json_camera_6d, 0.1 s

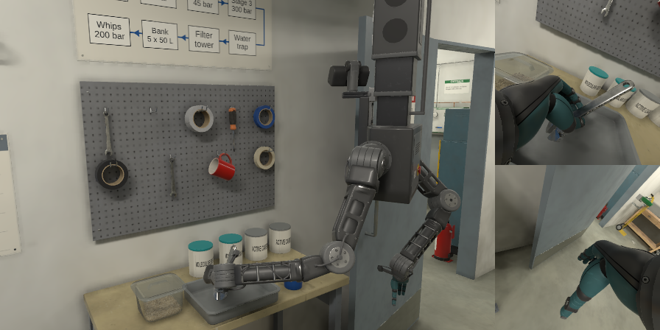R 660 590 1618, -4 99 14, 46 -11 88, 96, tips 15 -12 123, 21 106 124, 4 106 125, -13 107 122. L -86 413 1347, 38 44 81, 89 7 -45, 17, tips 14 -30 124, 23 -61 125, 6 -64 125, -10 -43 56. Base. Camera 1601, -1 -99 -16
{"right": {"position": [0.660, 0.590, 1.618], "rotation": [-0.886, -0.105, 0.452, 0.462, -0.107, 0.880], "gripper": 0.096, "thumb": [0.015, -0.012, 0.123], "index": [0.021, 0.106, 0.124], "middle": [0.004, 0.106, 0.125], "ring": [-0.013, 0.107, 0.122]}, "left": {"position": [-0.086, 0.413, 1.347], "rotation": [0.257, -0.894, 0.368, 0.891, 0.071, -0.449], "gripper": 0.017, "thumb": [0.014, -0.030, 0.124], "index": [0.023, -0.061, 0.125], "middle": [0.006, -0.064, 0.125], "ring": [-0.010, -0.043, 0.056]}, "base": [0.000, 0.000, 0.000]}

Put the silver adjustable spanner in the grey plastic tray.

{"right": {"position": [0.659, 0.590, 1.617], "rotation": [-0.886, -0.105, 0.452, 0.462, -0.107, 0.880], "gripper": 0.096, "thumb": [0.015, -0.012, 0.123], "index": [0.021, 0.106, 0.124], "middle": [0.004, 0.106, 0.125], "ring": [-0.013, 0.107, 0.122]}, "left": {"position": [-0.084, 0.443, 1.355], "rotation": [0.278, -0.862, 0.423, 0.890, 0.066, -0.450], "gripper": 0.002, "thumb": [0.017, -0.055, 0.115], "index": [0.021, -0.048, 0.120], "middle": [0.006, -0.051, 0.120], "ring": [-0.010, -0.043, 0.056]}, "base": [0.000, 0.000, 0.000]}
